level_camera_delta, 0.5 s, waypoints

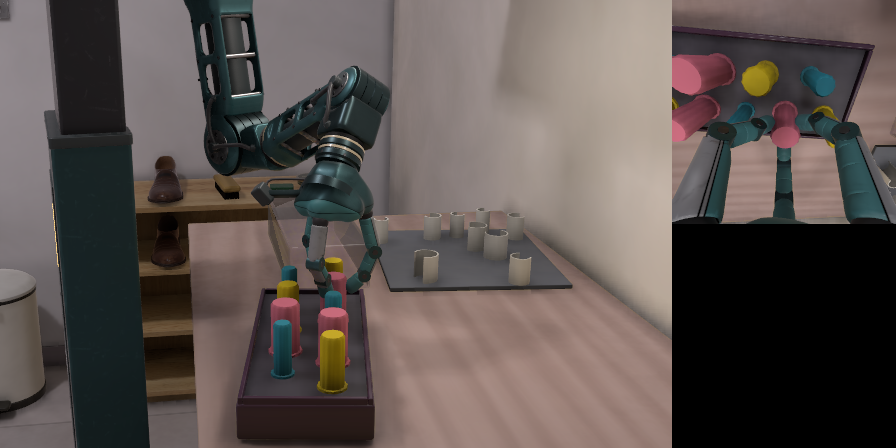R 0 396 1052, 0 100 0, 43 0 90, 28, tips 0 -21 152, 21 12 152, -19 11 152. Base. Camera 1279, 0 29 96, 100 -1 0

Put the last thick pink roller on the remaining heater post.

R500488500500500500506t500497500i503502500m497502500 B500500500
